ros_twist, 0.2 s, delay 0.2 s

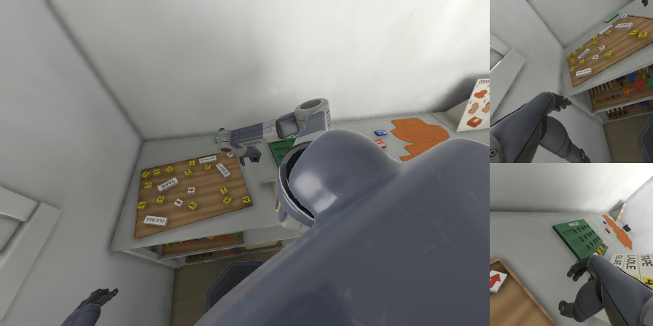R 415 -439 70, 0 0 -100, -26 -96 0, 47, tips 15 16 124, 24 78 126, 6 78 125, -10 41 66, -21 39 59. L 280 210 153, 0 0 -100, -94 33 0, 96, tips 15 12 123, 21 -106 124, 4 -106 125, -13 -107 122, -28 -104 102. Base. Head -47 52. Camera 84 -56 706, 42 -45 -79, -73 -69 0

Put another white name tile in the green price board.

right_twist: {linear: {x: 0.153, y: 0.190, z: -0.040}, angular: {x: 0.00, y: 0.01, z: 0.18}}
right_gripper: {position: 0.047}
right_thumb: {thumb_x: 0.000, thumb_y: 0.000, thumb_z: 0.000}
right_index: {index_x: 0.000, index_y: 0.000, index_z: 0.000}
right_middle: {middle_x: 0.000, middle_y: 0.000, middle_z: 0.000}
right_ring: {ring_x: 0.000, ring_y: 0.000, ring_z: 0.000}
right_little: {little_x: 0.000, little_y: 0.000, little_z: 0.000}
left_twist: {linear: {x: 0.000, y: 0.002, z: 0.000}, angular: {x: 0.00, y: 0.00, z: 0.00}}
left_gripper: {position: 0.096}
left_thumb: {thumb_x: 0.000, thumb_y: 0.000, thumb_z: 0.000}
left_index: {index_x: 0.000, index_y: 0.000, index_z: 0.000}
left_middle: {middle_x: 0.000, middle_y: 0.000, middle_z: 0.000}
left_ring: {ring_x: 0.000, ring_y: 0.000, ring_z: 0.000}
left_little: {little_x: 0.000, little_y: 0.000, little_z: 0.000}
cmd_vel: {linear: {x: 0.000, y: 0.000}, angular: {z: 0.00}}
head: {pan: 0.00, tilt: 0.00}
